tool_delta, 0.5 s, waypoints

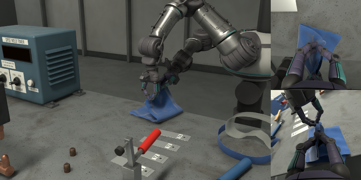R 88 322 945, -52 39 -76, -72 27 64, 0, tips 0 1 95, 8 2 98, -8 10 96. L 46 338 885, 0 100 0, -84 0 54, 0, tips 0 8 96, 8 -2 97, -8 -1 96. Camera 1272, -1 33 94, 100 2 0

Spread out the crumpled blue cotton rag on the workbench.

R490541501509492517500t500505498i500492496m500499499 L493528517500500499500t500486493i500511494m500510494
